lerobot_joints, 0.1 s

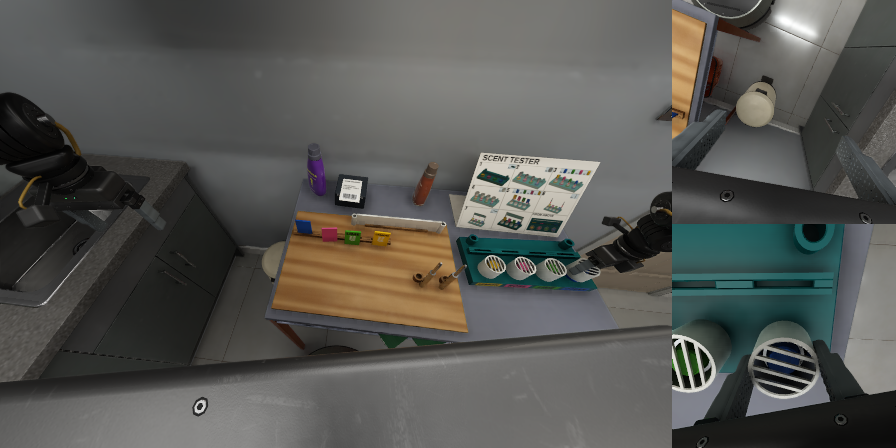R joints 73 73 -112 45 -58 22 -116, 344 -781 74, 0 0 -100, 9 -100 0, 57. L joints 135 56 -130 125 -76 19 150, 415 394 338, 0 0 -100, 4 100 0, 110. Torso joints 885. Base. Camera 122 -6 710, 57 -4 -82, -8 -100 0
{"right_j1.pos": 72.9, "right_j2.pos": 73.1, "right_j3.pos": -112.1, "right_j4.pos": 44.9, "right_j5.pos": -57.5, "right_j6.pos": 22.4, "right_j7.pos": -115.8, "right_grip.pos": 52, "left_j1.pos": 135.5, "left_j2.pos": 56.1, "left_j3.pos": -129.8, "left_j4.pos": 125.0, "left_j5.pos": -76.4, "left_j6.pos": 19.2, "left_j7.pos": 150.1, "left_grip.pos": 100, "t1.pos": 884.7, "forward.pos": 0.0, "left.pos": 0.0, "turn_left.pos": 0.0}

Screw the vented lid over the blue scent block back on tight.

{"right_j1.pos": 78.8, "right_j2.pos": 73.4, "right_j3.pos": -122.8, "right_j4.pos": 47.9, "right_j5.pos": -52.5, "right_j6.pos": 25.1, "right_j7.pos": -137.6, "right_grip.pos": 43, "left_j1.pos": 135.4, "left_j2.pos": 56.1, "left_j3.pos": -129.9, "left_j4.pos": 125.1, "left_j5.pos": -76.3, "left_j6.pos": 19.0, "left_j7.pos": 150.2, "left_grip.pos": 100, "t1.pos": 885.7, "forward.pos": 0.0, "left.pos": 0.0, "turn_left.pos": 0.0}
